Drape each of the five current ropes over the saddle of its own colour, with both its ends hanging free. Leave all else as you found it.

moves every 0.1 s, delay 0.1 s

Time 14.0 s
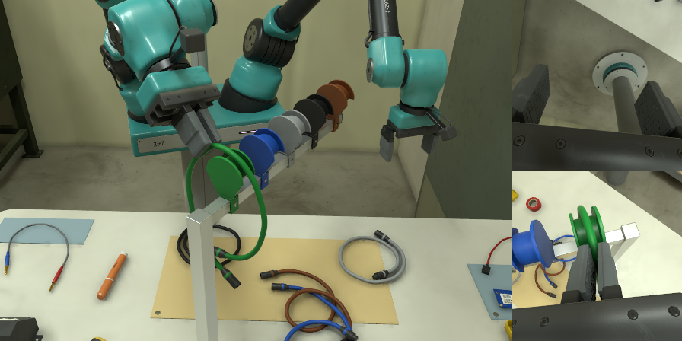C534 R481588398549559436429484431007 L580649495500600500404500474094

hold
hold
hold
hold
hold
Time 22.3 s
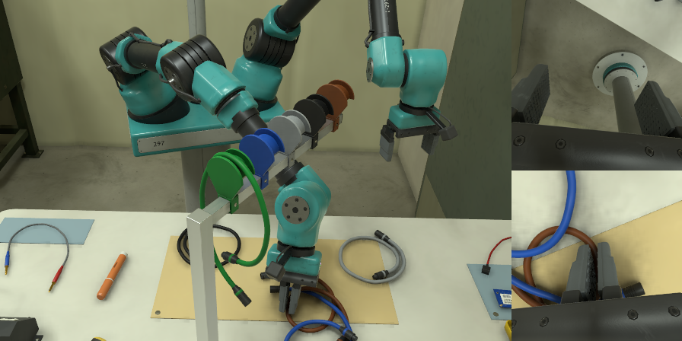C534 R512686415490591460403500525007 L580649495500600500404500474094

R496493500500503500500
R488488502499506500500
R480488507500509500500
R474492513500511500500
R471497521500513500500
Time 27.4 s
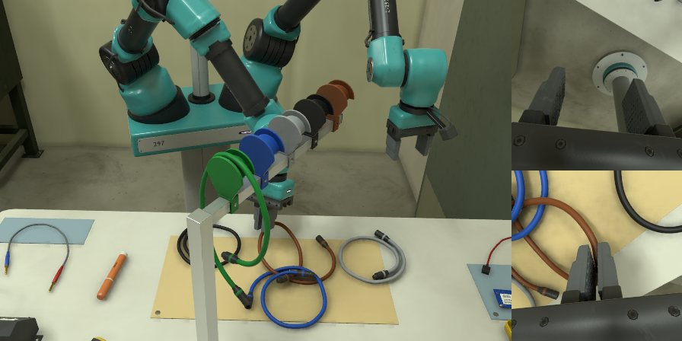C534 R500677462494596472418511557007 L580649495500600500404500474059

R482502497505500481500
R485500498503501484500
R489499500502501489500
R493500500502500493500 L499501498
R497500500501500496500 L495505491499500499500
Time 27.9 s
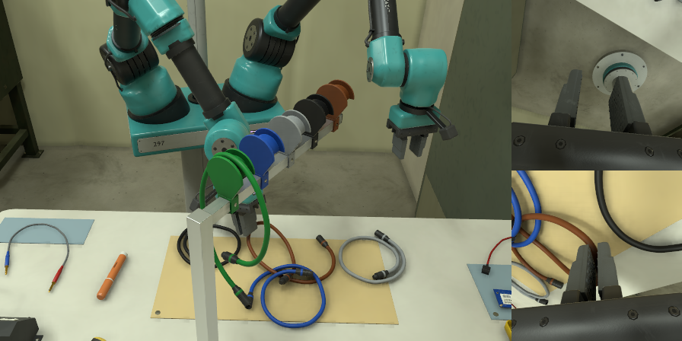C534 R492677461521595478425530558007 L581649495500600500404500474033

L488509482497501499500
L481515471496502499500
R500500500 L475520462494502498500
L470524455493502498500
L468524452492503498500
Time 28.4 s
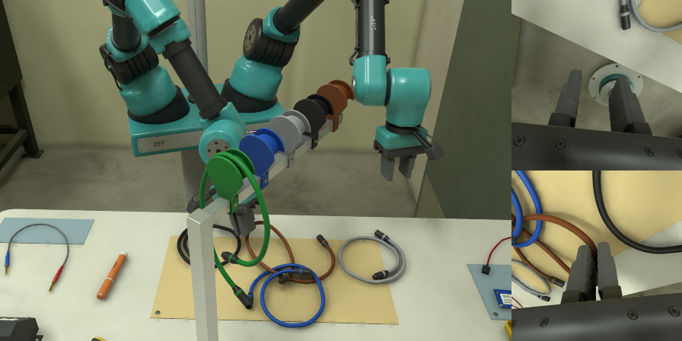C534 R492677461524595479426532559007 L571656480502600493403501476033

L465526450491503498500
L464525450490503499500
L462524449490503499500
L461521449489503499500
L459517449489504499500
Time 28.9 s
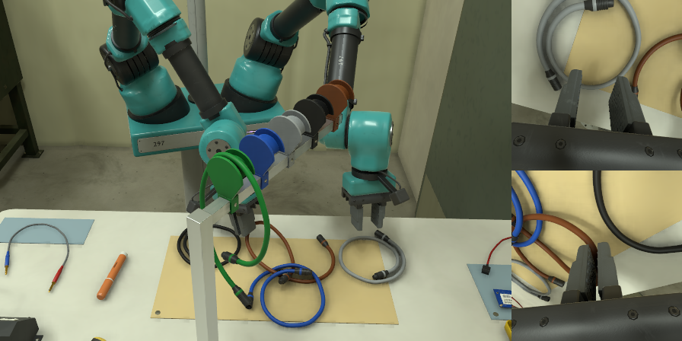C534 R492677461524595479425532559007 L552669453504597477402500481033

L458513451489504499500
L460506456490503498500
L467501464492502498500
L476498474494502499500
L483498482496502499500
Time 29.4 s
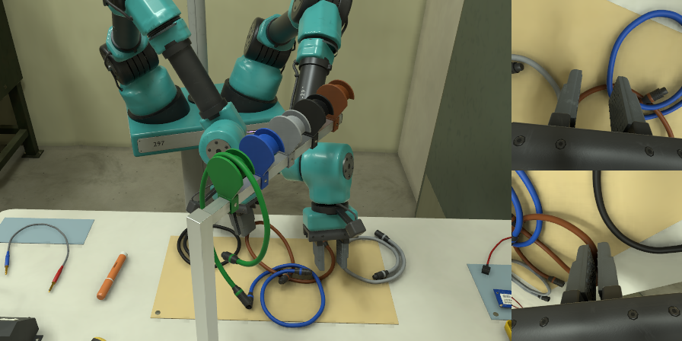C534 R492677461524595479425532559007 L531674431505592461401500487033

L492499491
L497500497499500500500
hold
hold
L502509489499505500500
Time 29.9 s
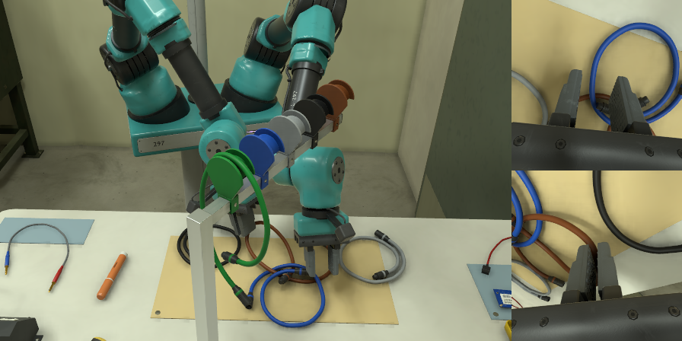C534 R492677461524595479425532559007 L528673427505591458401500488033

L504518478499509500500
L504524475500510500500
L503520478500509500500
L502516486500506500500
L501509495
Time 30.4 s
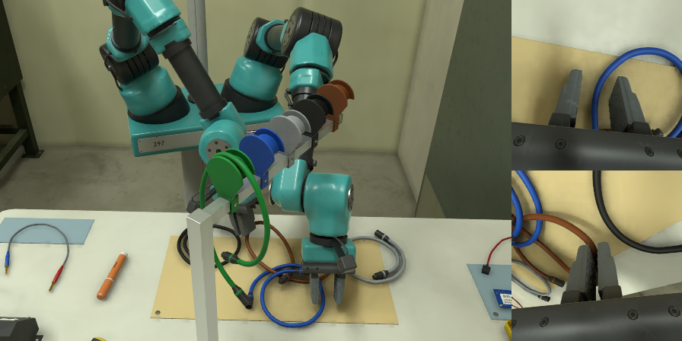C534 R492677461524595479425532559007 L529683417498591458400500503033

L500504500
hold
hold
L500500500
L500502500
L500504500
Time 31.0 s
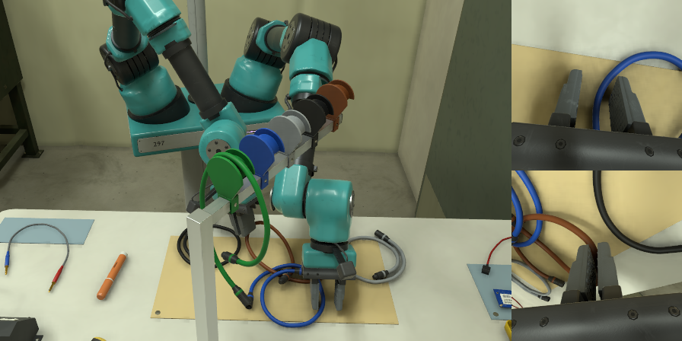C534 R492677461524595479425532559007 L530684417498590457400500504033

L500504500
L500500500
hold
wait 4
L500500500500500500467
hold
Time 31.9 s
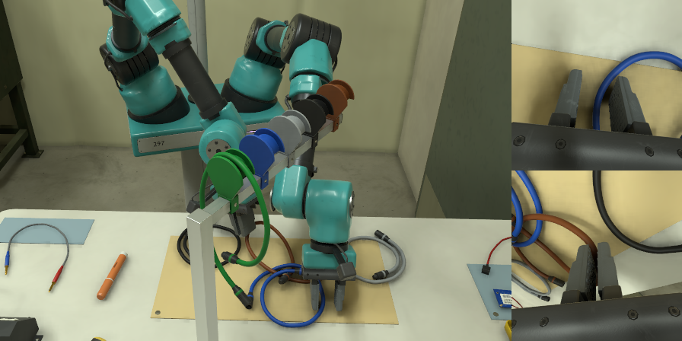C534 R492677461524595479425532559007 L530685417498590457400500504033

hold
hold
hold
hold
hold
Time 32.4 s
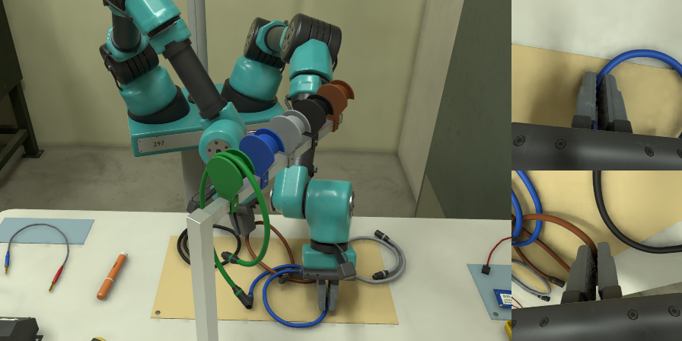C534 R492677461524595479425532559007 L530685417498590457400500504007

L499494500
L499485500
L503479508
L510478520499500500500
L517477532498499500500
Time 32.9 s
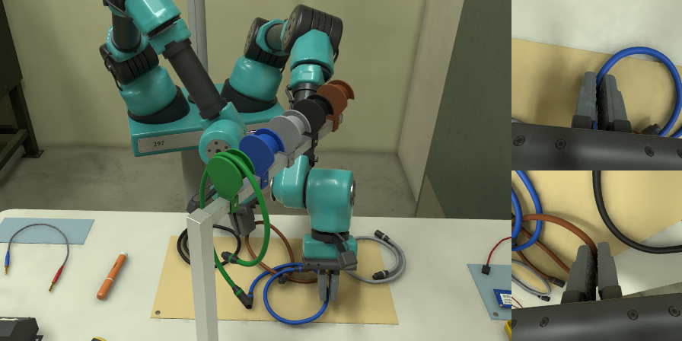C534 R492677461524595479425532559007 L530678419498590457400500504007

L520479541497499500500
L519479545497498500500
L515478545497498500500
L508474541498497498500
L503470536499495496500
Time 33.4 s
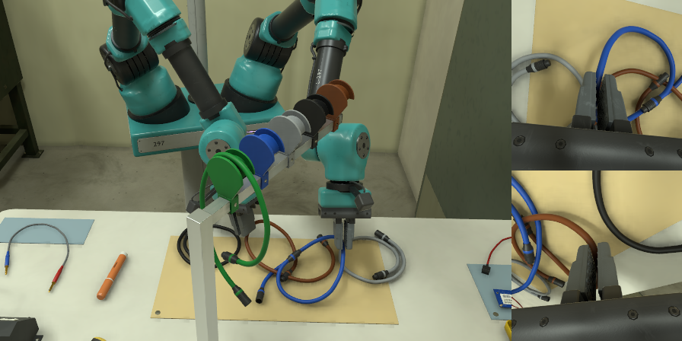C534 R492677461524595479425532559007 L540666441501588452400501500007

L497464530498493494500
L495460527497491492500
L494457524495488490500
L494456521492485488500
L495456517489483488500
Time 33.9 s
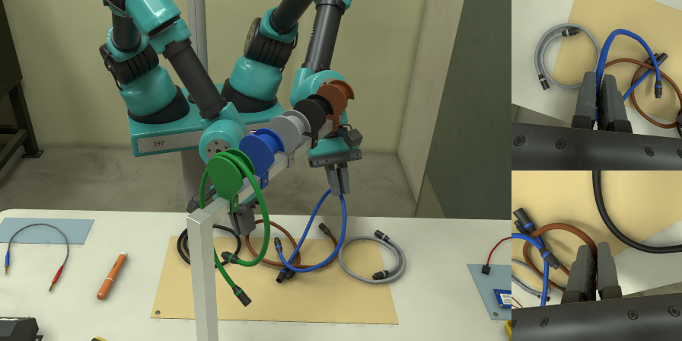C534 R492677461524595479425532559007 L538645457523582448403515482007

L498457513487481489500
L500455511484481490500
L501454511482482490500
L502452510481484491500
L503448510480485491500
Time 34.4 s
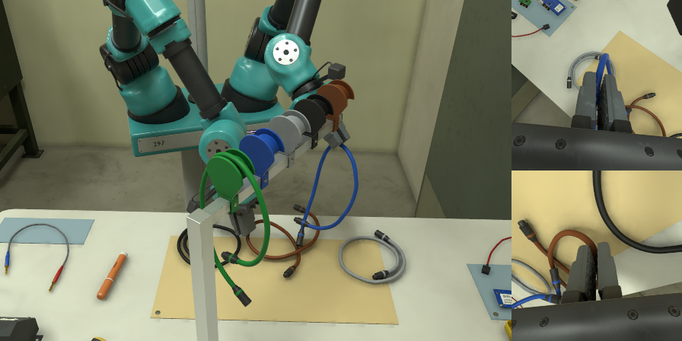C534 R492677461524595479425532559007 L537620464555558441419522446007

L504446511480487491500
L504445511481489492500
L503447510482492493500
L502453510485494493500
L501459509487495494500
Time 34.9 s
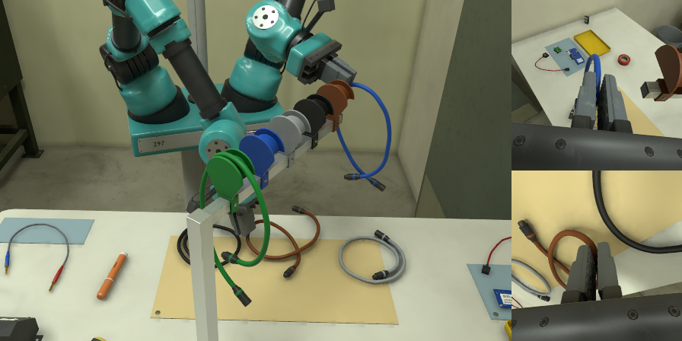C534 R492677461524595479425532559007 L539592469574528438434508425007

L501467507490497495500
L502475506492498496500
L501481505494498497500
L500489502
hold
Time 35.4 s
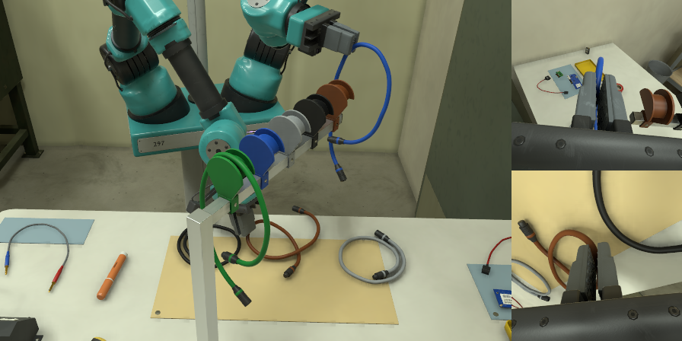C534 R492677461524595479425532559007 L540577473578512439439501421007

L500500500499500500500
hold
hold
hold
hold
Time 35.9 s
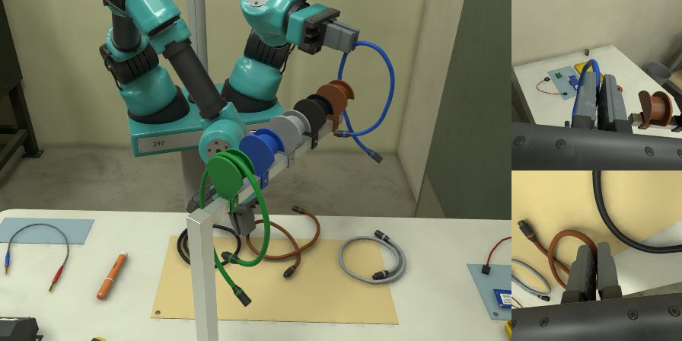C534 R492677461524595479425532559007 L540576473579512439439500421007

hold
hold
hold
hold
hold
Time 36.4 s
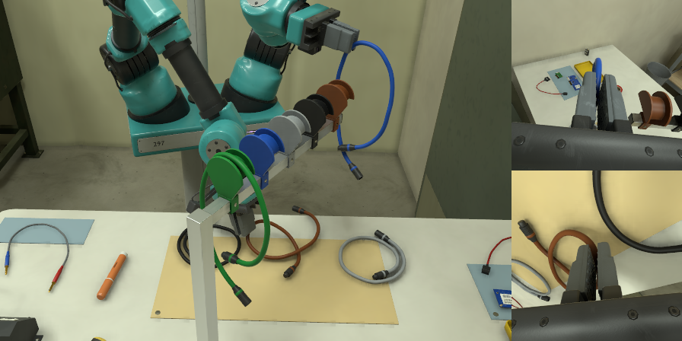C534 R492677461524595479425532559007 L540576473578512439439500421007

hold
hold
hold
hold
hold
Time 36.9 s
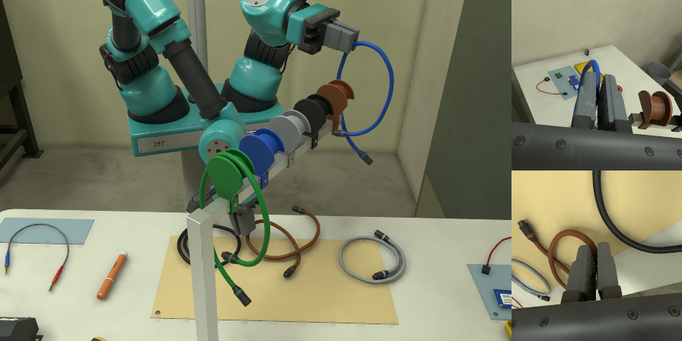C534 R492677461524595479425532559007 L540576473578512439439500421007

hold
hold
hold
hold
hold
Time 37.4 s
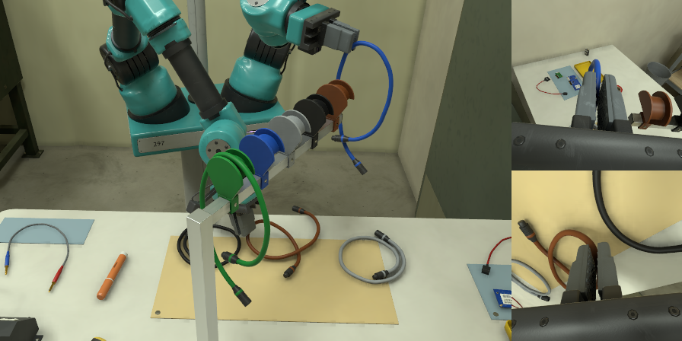C534 R492677461524595479425532559007 L540576473578512439439500421007

hold
hold
hold
hold
hold
